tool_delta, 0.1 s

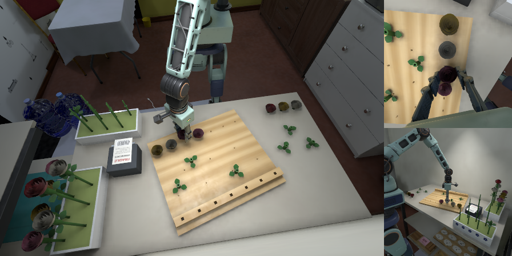R -70 660 385, -1 100 0, -69 0 73, 47. Base. Camera 1524, -4 85 53, 100 5 0

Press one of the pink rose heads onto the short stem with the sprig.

R506535461500500500496 B500500500
